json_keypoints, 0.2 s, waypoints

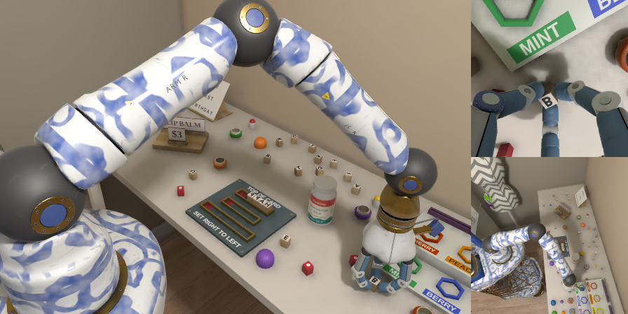R 380 -402 755, -1 0 -100, -99 -15 1, 15, tips 0 -15 147, 12 7 147, -14 10 148. Base. Camera -165 -361 1361, 75 34 -56, 42 -91 0
{"arm": {"points": [381.3, -402.0, 874.8, 397.3, -399.5, 754.6, 362.4, -404.7, 755.0], "thumb": [0.0, -15.4, 147.1], "index": [12.3, 7.2, 146.6], "middle": [-14.4, 9.5, 147.9]}, "base": [0.0, 0.0, 0.000]}

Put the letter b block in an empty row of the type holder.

{"arm": {"points": [381.3, -402.1, 874.3, 390.0, -400.6, 754.2, 369.7, -403.7, 754.4], "thumb": [0.0, -12.4, 144.1], "index": [10.3, 6.2, 143.6], "middle": [-9.4, 4.5, 142.9]}}
